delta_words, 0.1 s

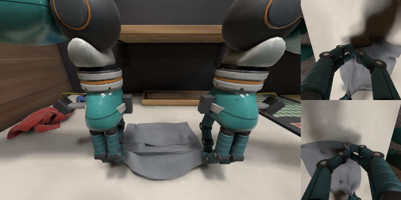R 132 196 150, 0 100 -2, 0 -2 -100, 0, tips 0 -7 146, 12 5 146, -12 4 147. L -73 197 152, 0 100 -1, -1 1 100, 0, tips 0 10 146, 12 -4 148, -12 -4 147. Base. Head 0 25. Camera 246, 0 42 91, 100 0 0

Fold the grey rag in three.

R up 5 near 3 tipaway 0t500526484i500480490m500480489 L up 4 near 3 tipaway 0t500472483i500523487m500519490 B500500500
